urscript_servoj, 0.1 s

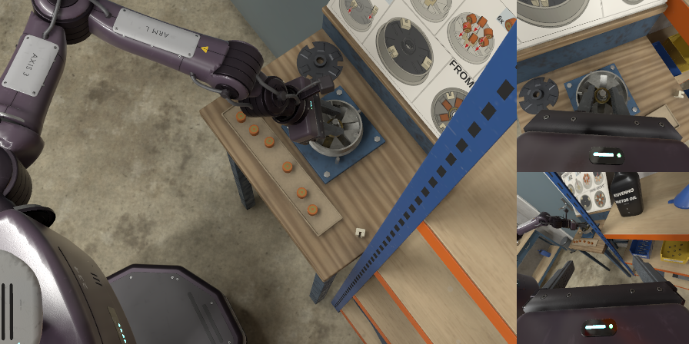R joints 83 128 -69 121 -50 56 -88, 348 -391 316, 52 69 -51, 54 -72 -43, 110. L joints 83 51 -97 100 -41 -22 -73, 619 161 80, 59 -23 -78, -36 -93 0, 30. Torso joints 727. Base. Camera 332 -192 1291, 9 26 -96, 89 -46 -4
servoj([1.4420, 2.2290, -1.2125, 2.1129, -0.8647, 0.9804, -1.5389]) # right
rq_move(0) # right
servoj([1.4482, 0.8938, -1.6876, 1.7400, -0.7219, -0.3797, -1.2691]) # left
rq_move(185) # left
set_torso([0.727])
set_base([0.000, 0.000, 0.0000])

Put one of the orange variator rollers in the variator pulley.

servoj([1.4424, 2.2299, -1.2119, 2.1139, -0.8649, 0.9806, -1.5386]) # right
servoj([1.4708, 0.9192, -1.6665, 1.7810, -0.7567, -0.3711, -1.2515]) # left
set_base([0.000, 0.000, -0.0001])
